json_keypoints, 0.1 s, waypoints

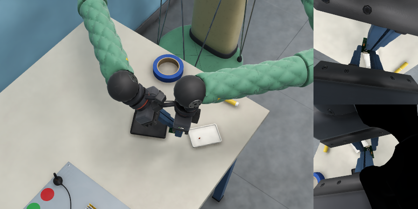R 754 423 127, -34 59 -73, 86 51 0, 2. L 746 452 112, 5 -7 -100, -86 -51 0, 24. Camera 1280 828 1261, -41 -36 -84, -67 75 0
{"right": {"points": [795.0, 352.6, 215.0, 744.3, 417.6, 127.1, 763.2, 428.8, 127.2]}, "left": {"points": [740.8, 461.0, 231.2, 727.4, 441.1, 111.6, 765.1, 463.2, 111.7]}}

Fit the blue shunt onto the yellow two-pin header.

{"right": {"points": [794.8, 352.1, 211.3, 743.9, 417.5, 123.9, 761.1, 427.8, 123.9]}, "left": {"points": [740.6, 461.8, 231.2, 738.1, 447.5, 111.6, 755.2, 457.8, 111.7]}}
